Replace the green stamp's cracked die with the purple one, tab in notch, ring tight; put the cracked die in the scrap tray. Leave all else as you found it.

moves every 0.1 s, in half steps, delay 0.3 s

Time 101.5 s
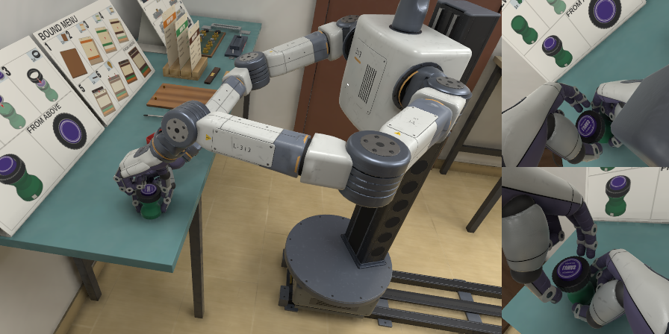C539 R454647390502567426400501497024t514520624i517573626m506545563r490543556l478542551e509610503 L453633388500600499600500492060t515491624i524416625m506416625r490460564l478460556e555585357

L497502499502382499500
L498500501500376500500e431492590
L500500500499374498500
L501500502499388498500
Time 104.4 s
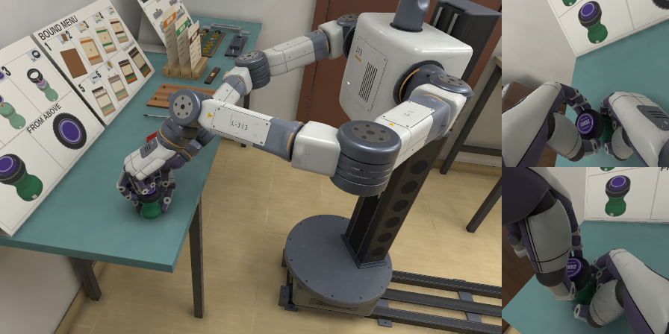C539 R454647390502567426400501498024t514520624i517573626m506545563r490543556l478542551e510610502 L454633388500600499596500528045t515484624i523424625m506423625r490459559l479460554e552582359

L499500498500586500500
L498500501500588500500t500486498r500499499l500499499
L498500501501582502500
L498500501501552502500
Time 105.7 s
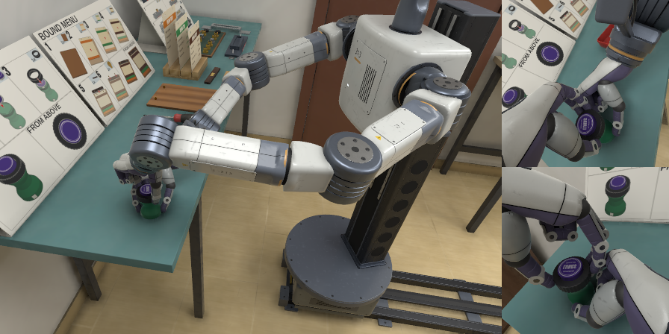C539 R454647390502567426400501498024t514520624i517573626m506545563r490543556l478542551e509610503 L454633389499600500563500422047t515485625i524424625m506423626r490458556l478458551e548591364

L499502498500414500500t500502500l501502506
L499500498501414502500r500501506l500500504
L499500498501412502500t500499500l500500502
L500502500500410500500r500501505l500500502
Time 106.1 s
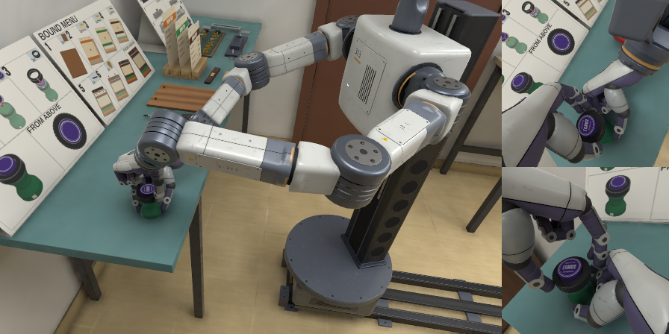C539 R454647390502567426400501497024t514520624i517573626m506545563r490543556l478542551e509610503 L453633389501600499581499442059t515491625i524418625m506417626r490459558l478459552e551590360

L500500500500408500500r500500502
L497498499501402502500r500500502
L497500499500396500500l501500501
L499502498500392500500l501500501e445486561
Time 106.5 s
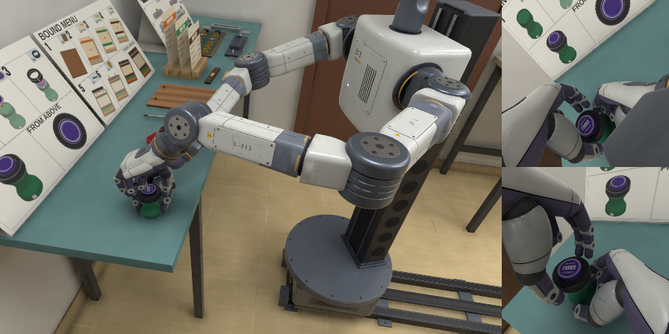C539 R454647390502567426400501497024t514520624i517573626m506545563r490543556l478542551e509610503 L454634388501600499600499500060t515491625i524416625m506416626r490460564l478460556e555585357

L500502500500390500500
L500500500500390500500l500501501
L500502500501392497500e439502602
L500502500501398497500
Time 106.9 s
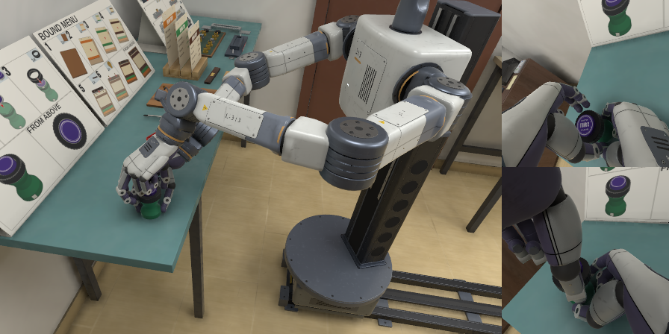C539 R454647390502567426400501497024t514520624i517573626m506545563r490543556l478542551e509610503 L454633388500600500575500566060t515491625i524416625m506416626r490460566l479460558e546582365

L500500500501408497500
L501502502501424497500
L504502502500458500500
L501502502500486500500
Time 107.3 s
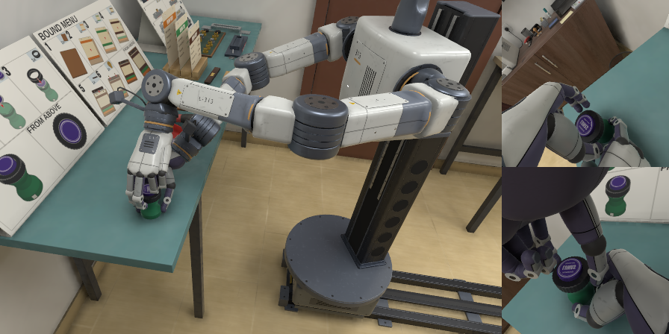C539 R454647390502567426400501497024t514520624i517574626m506545563r490543556l478542551e509611503 L453633388499600500510500599060t515491625i524416625m506416626r490460566l479461559e534582384

hold
L500502500
hold
Lt500498500i500502500m501503500
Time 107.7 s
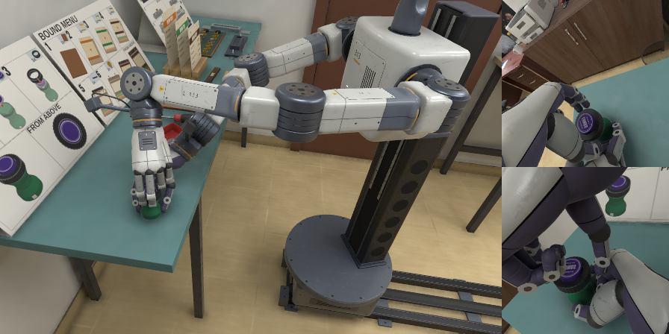C539 R454647390502567426400501497024t514520624i517573626m506545563r490543556l478542551e509611503 L454633388499600500475500597060t515491625i524416625m506416626r490460566l479461559e529584397

L501500497t500488500i500512500m501512500
Lm500512500
L502500499500504500500t500489500i500512500m500512500
L502502499500510500500t500492498i500502499m500504498
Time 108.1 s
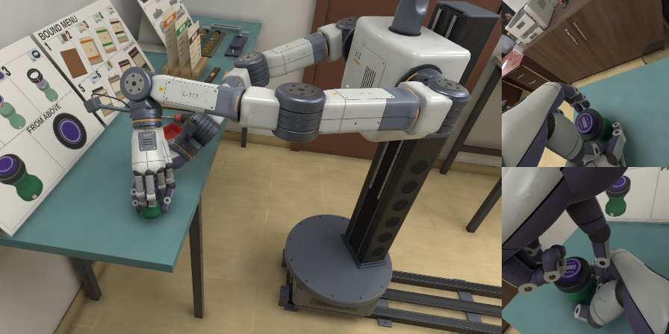C539 R454647390502567426400501497024t513520624i517573626m506545563r490543556l478542551e509611503 L454633388500600500475500597059t515490625i524417625m506416626r490460566l479461559e529584397

L500504500500534500500t501477495i499508498m500510496r500500497l500499498
L497504499500566500500t502464489i498514496m499515493l501500497
L499504498500588500500t502464489i498517496m499518494r500500497l501499497
L499506498500596500500t502463489i498519496m499520494r500500497l501499498e552486402
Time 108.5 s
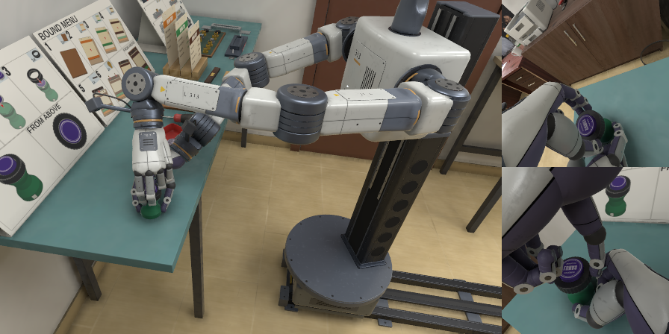C539 R454647390502567426400500497024t513520624i517573626m506545563r490543556l478542551e509611503 L454633388500600500478500598046t516486625i524425626m507424626r490460566l479461559e530584395

Rt503536488 L499508498500598500500l500500498
L499510498500600500500r500500497l500500498
L499510498502600499500t502463488r500500497l500500498
L500510500502600499500e555508436
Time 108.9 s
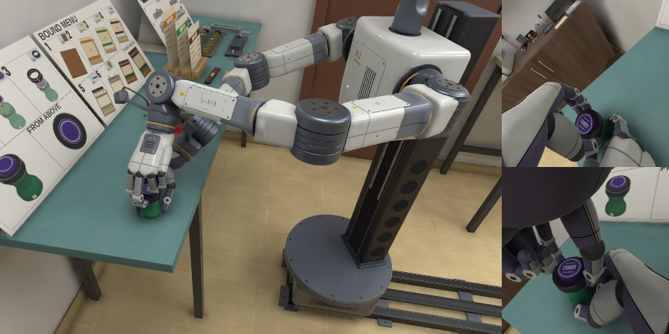C539 R454647390502567426400501498024t514520624i517574626m506545563r490543556l478542551e509611503 L454634388500600500534500594043t516483624i524425625m506424625r490460562l479460556e538582377

L499510498500592500500r499499497l500499498
L499510498500578500500
L499510498500562500500
L498508497500546500500r500499499l500499499
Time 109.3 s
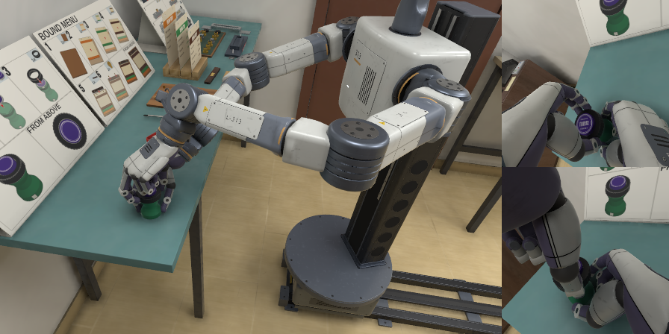C539 R454647390502567426400501498024t514520624i517573626m506545563r490543556l478542551e509611503 L454634389500600500587500549043t516483624i524425625m506424625r491460559l479460554e549583362

L498508497500530500500
hold
Lt501463489r500498499
L498508497502500499500
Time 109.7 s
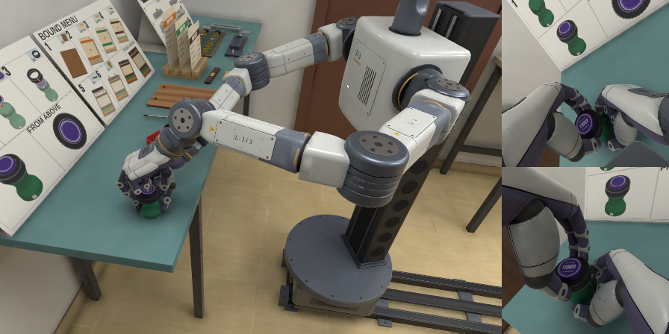C539 R454648390502567426400501498024t514520624i517573626m506545563r490543556l478542551e509611503 L454634389500600499600500505043t516483624i524425625m506424625r490459557l478459552e555585357

hold
hold
L498510497500516500500
L496510498500530500500
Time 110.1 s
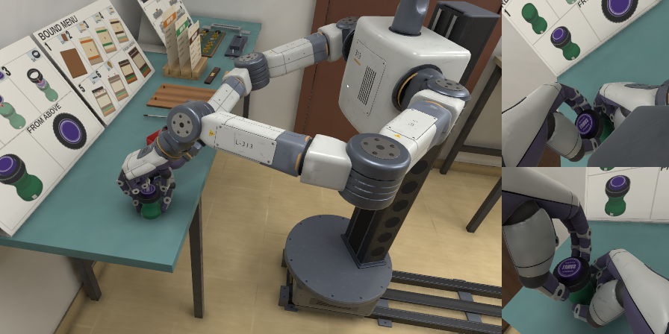C539 R454648390502567426400501498024t514520624i517573626m506545563r490543556l478542551e509611503 L454634389500600499600500498043t516483624i524425625m506424625r490457556l478458551e555586356

L498508497500524500500
hold
Lt498463488
L497510499502502499500
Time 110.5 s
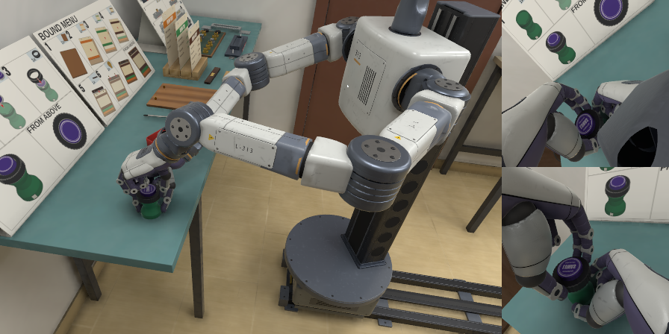C539 R454648390502567426400501498024t514520624i517573626m506545563r490543556l478542551e509611503 L454634389499600499600501491043t516483624i523425625m506424625r490457556l478458551e555587356

hold
Lt496463488m501518494
hold
L499508498499506498500
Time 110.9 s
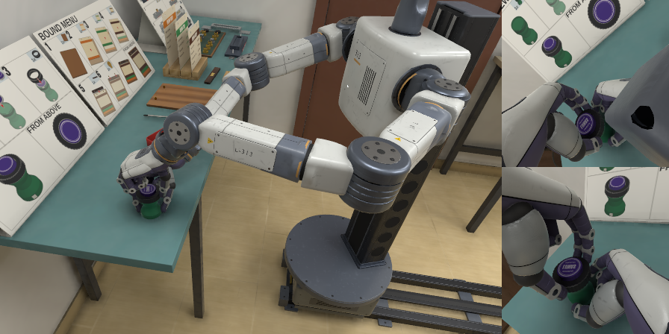C539 R454648390502567426400500498024t515520624i517573626m506545563r490543556l478542551e509611503 L454634388499600500599501483043t518483624i523425625m505425625r490457556l478458551e555587356

L499508498499514498500
L497510499500516500500
hold
L499508498502504499500
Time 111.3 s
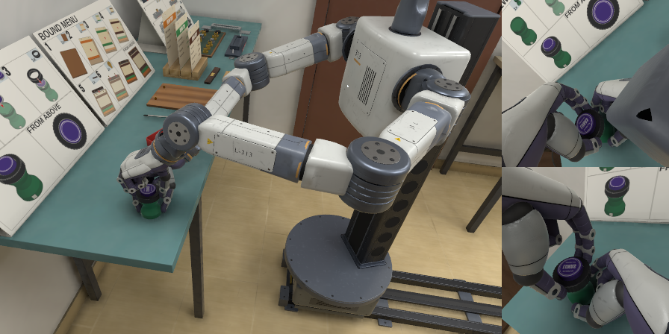C539 R454648390502567426400500498024t515520624i517573626m506545563r490543556l478542551e509611503 L454634389500600499598500482043t517483624i523425625m506425625r490457556l478458551e555587356

Rt500536487
Lt495463488
Rt499528492i502471491 Lt495466490i499517496m500517495
Rt500510498i501490498 Lt494470492i499515497m500515496
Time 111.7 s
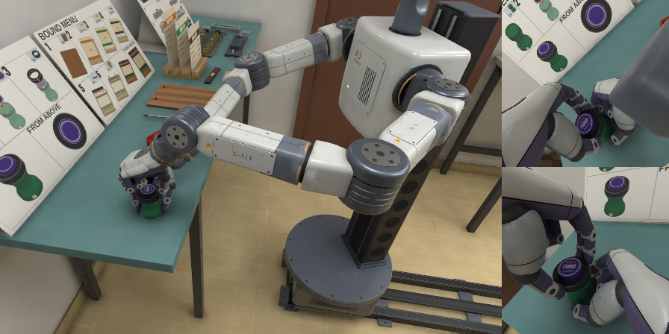C539 R454648390501567426400500498024t515520624i516573626m506545563r490543556l478542551e509611503 L454634388499600499597500476043t517483624i523425625m506425625r490457556l478458551e555588356

Rt500499500i501501500 Lt493473493i500513497m500513496
Rt501497500i502503500 Lt493476494i499512498m500512497
Rt499495500i501504500 Lt496478495i499510498m500512497
Rt499489500i500510500m500499505r500498503l501498502 Lt503479496i499508499m500512497
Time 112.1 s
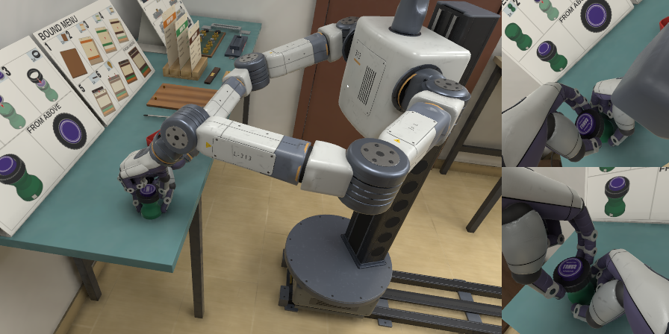C539 R454647390501567426400500498025t515519624i514573625m506545563r490543556l478542551e509611502 L454634388500600500597500476044t516483624i523425625m507424625r490457556l478458551e555588356

Rt499491500i499510500m500498507r500497504l500499503 Lt506480497i499507499
Ri499505500m500499509r500498507l500498506 Lt507480497
Ri499499500m500500506l500500504 L498508501t507481497i499507499m499511497
Rm500501504r500500504l500500502 Lt507481497
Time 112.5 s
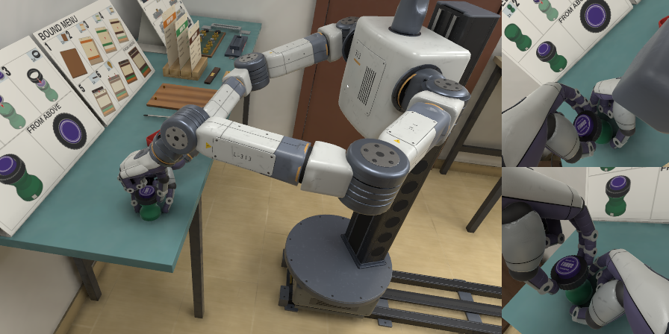C539 R454648390502567426400500497033t516514624i516580626m506544563r490543557l478541552e509611503 L454634388499600500597501475044t507484623i524427625m507423626r490457556l478458551e555588356

Rt500503500i500499500m500501503r500500503l501499503
Rt500511500i500493500m500501500r500500501l501499502
Rt501518499i501487499m500500497r500501498l501500499
R500500500t501518498i501484498r500500497 Lm499510498
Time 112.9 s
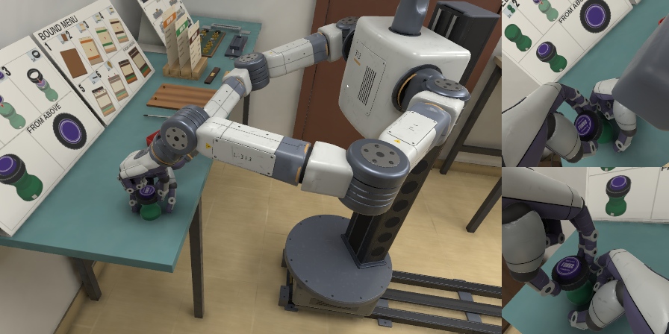C539 R454648390502567426400500497041t515508624i515584626m506543573r490540564l478540557e509611503 L454634388499600500597501475044t511484624i524426625m507424625r490457556l478458551e555588356

R500498500t500507499i501492499m500500497r500500497 Lt505481498
R498496501t500503500i500498500m500500497r500500497l501500498
R497492499t500498500i500502500m500500497l500500498
R498492501m500500499r500501499l500500499
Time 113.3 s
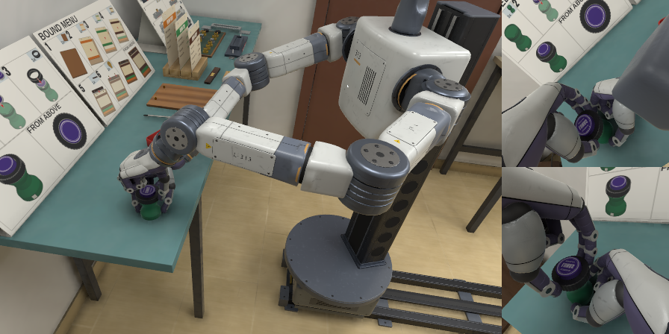C539 R454648390502567426400500497025t516520624i516576625m506544571r490541563l479540557e509611503 L454634388499600500597501474044t512484624i524426625m507424625r490457556l478458551e555588356

R498494501t501500500m500500502r500500502l500500502
R499498503t500493500i499505500m500500504r500500503
R501498504t500492500i500505500m500500506r500499505l500499504
R500498507i500504500r500499503
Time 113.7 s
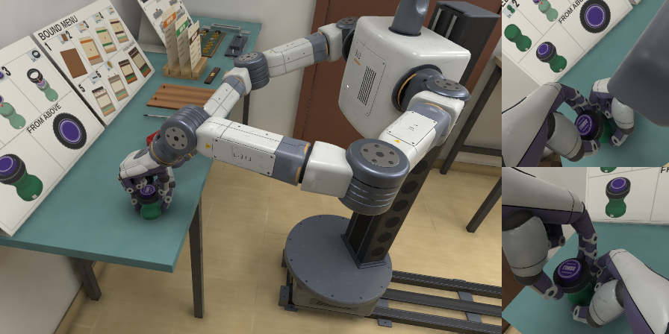C539 R454647390502567426400500497027t515518624i515577625m506544568r490541560l479540555e509611503 L454634388499600500597501474044t514484624i524426625m506424625r490457556l478458551e555588356

R497498514i500502500r500500502l500500502
R498494526l500500501
R498488540
R497478560
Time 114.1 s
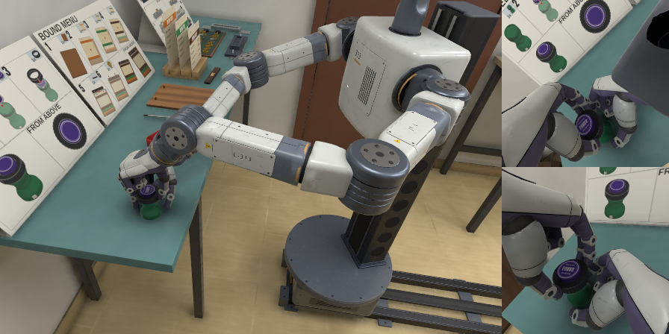C539 R454646391502567426400500497036t515512624i515582625m506544574r491540565l479539559e508610504 L454634388499600500597501474044t514484625i524426625m506424625r490457556l478458551e555588356

R498472576e481486583
R497468582e485482588
R497468577e489482580
R497474560e494486562 Lt504481497i498508499
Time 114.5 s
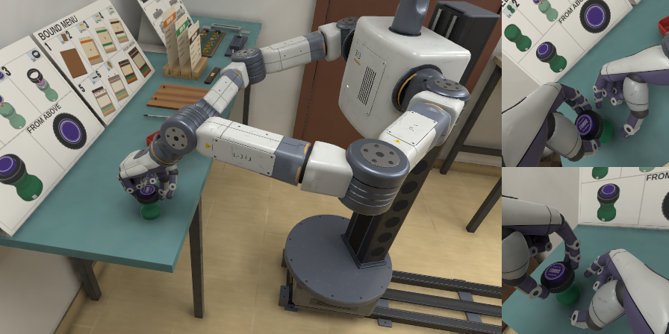C539 R454643399502567426400500498038t515510624i515583625m506544574r490540566l479539560e506611513 L454634388499600500597501474044t514484625i524426625m506424625r490457556l478458551e555588356

R499482544 Le498496501
R500490524
hold
hold
